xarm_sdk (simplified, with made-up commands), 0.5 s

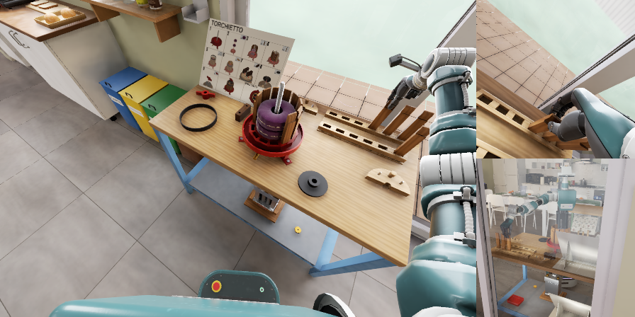R 707 -527 145, 0 0 -100, 87 -49 0, 5, tips 15 37 124, 24 58 125, 6 56 126, -10 41 57, -21 41 52. Base. Camera 127 -1 574, 58 4 -82, 6 -100 0
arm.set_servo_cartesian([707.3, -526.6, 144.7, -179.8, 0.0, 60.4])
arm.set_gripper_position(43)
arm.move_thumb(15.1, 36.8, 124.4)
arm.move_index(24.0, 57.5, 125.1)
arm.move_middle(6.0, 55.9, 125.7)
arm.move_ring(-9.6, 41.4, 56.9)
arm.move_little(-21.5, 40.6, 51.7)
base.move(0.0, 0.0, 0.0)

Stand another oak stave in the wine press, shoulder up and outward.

arm.set_servo_cartesian([708.3, -522.3, 174.8, -179.8, 0.0, 60.3])
arm.set_gripper_position(0)
arm.move_thumb(15.1, 46.8, 121.4)
arm.move_index(23.3, 53.6, 123.7)
arm.move_middle(6.0, 50.7, 123.0)
arm.move_ring(-10.6, 42.4, 56.0)
arm.move_little(-21.2, 40.8, 51.3)
